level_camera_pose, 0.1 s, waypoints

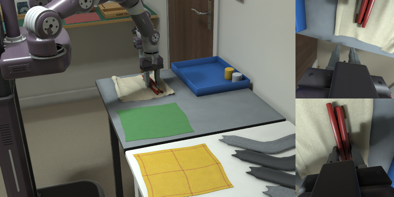R -15 749 1713, -1 100 3, 94 0 34, 36. L -42 703 1877, 1 100 -2, -94 1 -35, 26. Base. Camera 766, -2 43 90, 100 5 0
R496687678499600503594500534036 L489676719501600498406501465026 B500500500

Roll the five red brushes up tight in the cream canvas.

R496687678499600502594500535031 L489676719501600498406501466026
